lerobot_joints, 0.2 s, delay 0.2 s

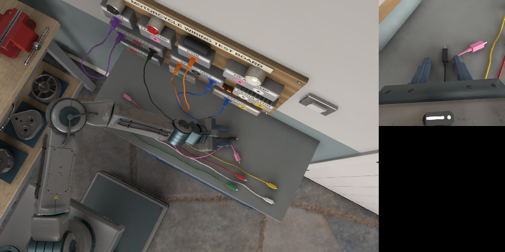R joints -25 76 -61 105 128 15 -53, 610 -303 17, 36 -67 -65, -87 -48 1, 46. Torso joints 616. Base. Camera 397 -257 1335, 14 7 -99, 45 -89 0
{"j1.pos": -24.8, "j2.pos": 76.4, "j3.pos": -61.1, "j4.pos": 105.0, "j5.pos": 127.5, "j6.pos": 14.5, "j7.pos": -53.0, "grip.pos": 42, "t1.pos": 615.9, "forward.pos": 0.0, "left.pos": 0.0, "turn_left.pos": 0.0}

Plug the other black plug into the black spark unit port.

{"j1.pos": -21.6, "j2.pos": 76.3, "j3.pos": -59.9, "j4.pos": 102.6, "j5.pos": 125.7, "j6.pos": 14.3, "j7.pos": -52.5, "grip.pos": 44, "t1.pos": 615.1, "forward.pos": -0.2, "left.pos": 0.0, "turn_left.pos": 0.1}
